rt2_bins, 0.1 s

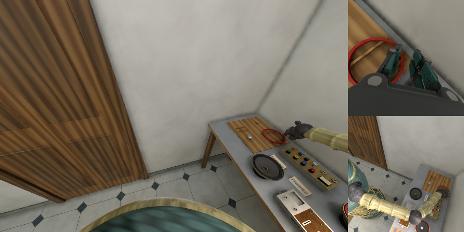R 916 -707 82, 58 -34 -74, -50 -87 0, 30. Base. Camera 133 19 777, 74 18 -65, 24 -97 0

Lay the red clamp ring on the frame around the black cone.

0 127 128 126 128 128 128 187 128 128 128
